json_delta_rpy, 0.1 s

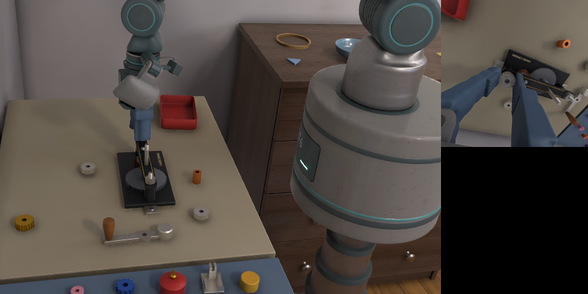R 516 12 70, -1 6 -100, -21 98 6, 27. Base. Camera 523 991 652, -15 -84 -52, -99 11 10

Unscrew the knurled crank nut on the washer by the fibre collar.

{"arm": {"position": {"x": -2.4, "y": -1.6, "z": 0.0}, "rotation": {"roll": 0.1, "pitch": 0.1, "yaw": 11.8}, "grip": 0.21}}
